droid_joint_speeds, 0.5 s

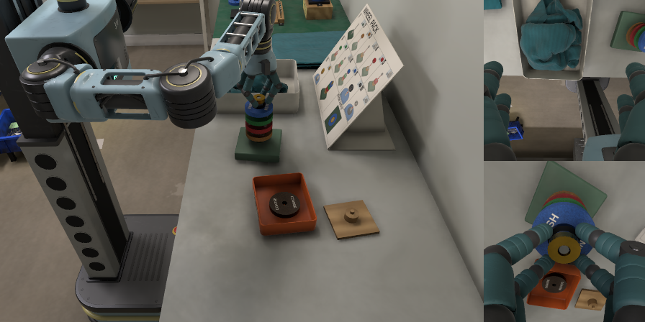R joints 92 17 -83 87 -89 98 -132, 473 -16 173, 1 0 -100, 93 37 0, 21, tips 18 -19 131, 19 18 131, -19 18 131, -19 -18 131. L joints 147 33 -127 75 -47 103 -58, 479 233 397, 0 0 -100, 0 -100 0, 112, tips 19 66 131, 19 -66 131, -19 -66 131, -19 66 131. Torso joints 651. Base. Camera 456 -877 716, -3 75 -66, 100 1 -3

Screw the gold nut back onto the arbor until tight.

[0.00, 0.00, 0.00, 0.00, 0.00, 0.00, -0.25, 0.83, 0.000, 0.006, 0.000, 0.000, -0.005, 0.000, 0.000, -0.005, 0.000, 0.000, 0.007, 0.000, 0.00, 0.00, 0.00, 0.00, 0.00, 0.00, 0.00, 0.00, 0.000, 0.000, 0.000, 0.000, 0.000, 0.000, 0.000, 0.000, 0.000, 0.000, 0.000, 0.000, 0.000, 0.000, 0.000, 0.000]
